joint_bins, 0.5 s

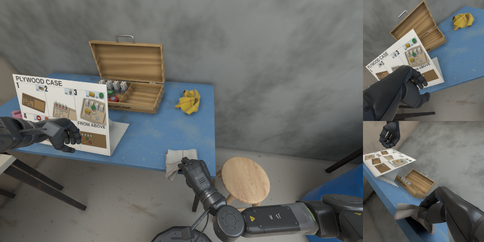R joints 40 41 -95 132 -52 -65 89, 357 -2 58, 65 35 -67, 59 32 74, 0, tips 14 36 126, 22 52 126, 4 51 127, -10 41 57, -22 41 51. L joints 74 92 -64 138 65 -70 55, 372 342 177, 0 0 -100, -100 -8 0, 17, tips 15 -31 124, 21 -63 125, 4 -63 125, -13 -63 122, -28 -65 109. Torso joints 251. Base. Head 0 42. Camera 112 1 560, 69 0 -72, 0 -100 0

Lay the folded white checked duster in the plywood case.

153 134 153 142 177 113 113 0 128 128 128 128 128 128 128 128 128 128 129 127 128 129 128 128 128 128 128 128 128 128 46 128 128 128 128 128 128 128 128 128 128 128 128 128 128 128 128 128 128 128 128 128
